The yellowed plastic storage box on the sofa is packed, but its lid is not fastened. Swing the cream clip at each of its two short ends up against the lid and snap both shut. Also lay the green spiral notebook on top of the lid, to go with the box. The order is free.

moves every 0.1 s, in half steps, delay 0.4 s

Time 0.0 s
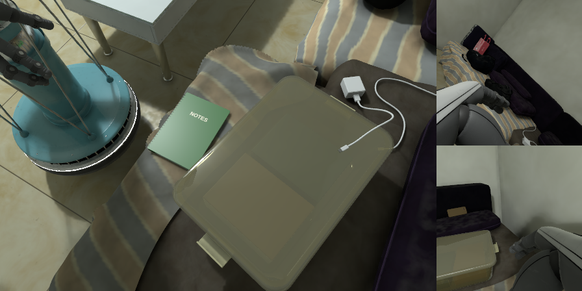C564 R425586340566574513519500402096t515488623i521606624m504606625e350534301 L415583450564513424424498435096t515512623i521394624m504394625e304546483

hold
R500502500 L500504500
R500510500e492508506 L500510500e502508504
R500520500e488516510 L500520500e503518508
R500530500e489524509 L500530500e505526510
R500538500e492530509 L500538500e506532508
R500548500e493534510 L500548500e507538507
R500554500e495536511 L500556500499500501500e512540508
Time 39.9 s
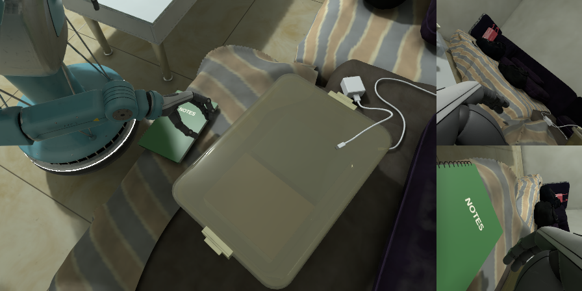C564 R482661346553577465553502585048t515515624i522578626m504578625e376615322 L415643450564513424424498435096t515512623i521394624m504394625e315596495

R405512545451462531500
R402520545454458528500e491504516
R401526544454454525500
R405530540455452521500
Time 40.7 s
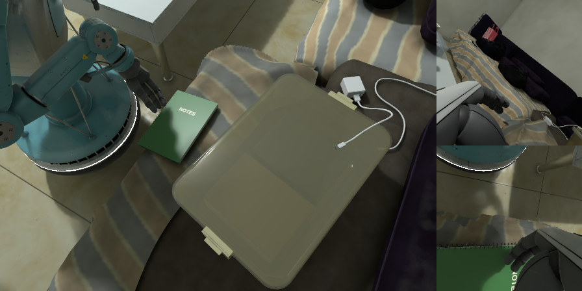C564 R449663363550559437498574568048t515515624i521578625m504578625e379620328 L415643450564513424424498435096t515512623i521394624m504394625e315596495

R508556500467454497500
R522544494480468495500
R524526492491484495500
R515512495
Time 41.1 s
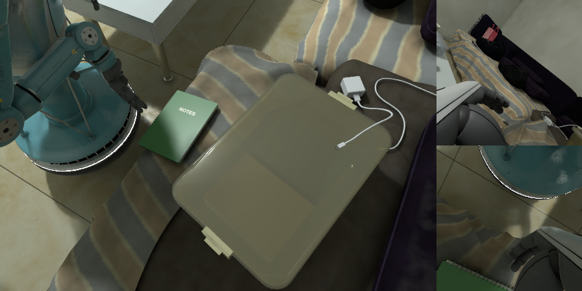C564 R436671368570544444472589535048t515515624i521578625m504578625e378620328 L415643450564513424424498435096t515512623i521394624m504394625e315596495

hold
R500500500501500501500
hold
R501500499500500500500t500503500i500498500m500497500
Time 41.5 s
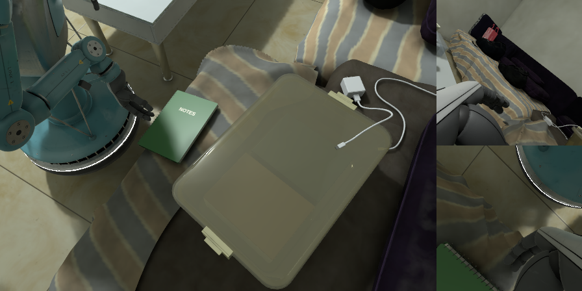C564 R441678367582533453471594516048t515515624i521578625m504578625e384622326 L415643450564513424424498435096t515512623i521394624m504394625e315596495

R514500497496502493500t500505500i500496500m500495500
R528500491491502486500i500496500
R532498489490502485500t500504500i500496500m500495500
R531496488492502485500t500504500i500496500m500495500
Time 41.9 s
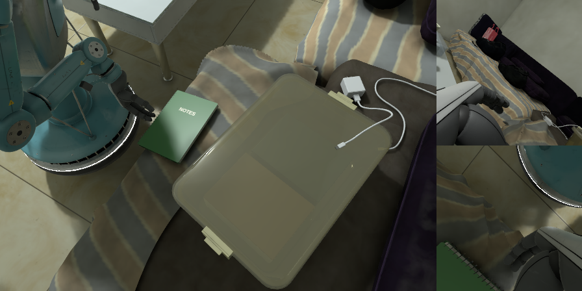C564 R441679367582534454470594517048t515515624i521578625m504578625e384622326 L415643450564513424424498435096t515512623i521394624m504394625e315596495

R524494489492502485500t500504500i500496500m500495500
R520492491491502486500t500504500i500496500m500495500
R515490492493500487500t500504500i500496500m501500500
R517490491494500489500t500504500i500497500m500502500
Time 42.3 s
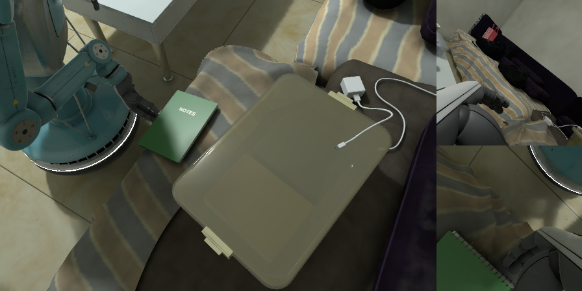C564 R447678365584524451479597512038t515520624i521574625m504572625e386623327 L415643450564513424424498435096t515512623i521394624m504394625e315596495

R511494491496500493500t500504500i500496500
R508498494t500504500m500503501
Rt500504500i500496500
Rt500504500i500501500
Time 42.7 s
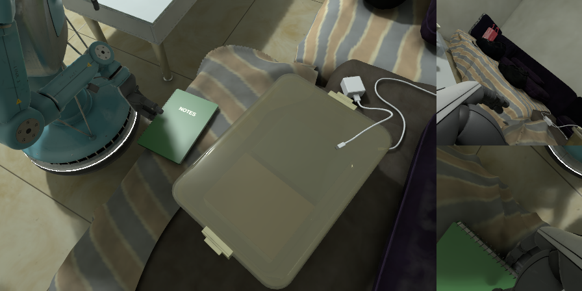C564 R450676364585513450488599507028t515525624i521569625m504567625e387624328 L415643450564513424424498435096t515512623i521394624m504394625e315596495

Rt499504500
Rt499504500
Rt500504500
Rt500504500
